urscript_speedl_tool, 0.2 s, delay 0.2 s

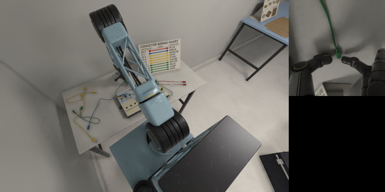R -183 958 794, 3 96 27, -65 -18 74, 24, tips 0 -25 158, 30 122 160, 0 23 160, -30 123 158. Base. Head -37 58. Camera 971, 0 85 53, 100 0 0

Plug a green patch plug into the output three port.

speedl(in_tool([-0.010, 0.009, -0.047, 0.00, 0.00, 0.00]), a=5)
rq_move(214)
set_thumb([0.000, 0.000, 0.000])
set_index([0.000, -0.004, 0.005])
set_middle([0.000, 0.000, 0.000])
set_ring([0.000, 0.000, 0.000])
set_base([0.000, 0.000, 0.00])
set_head([0.00, 0.00])
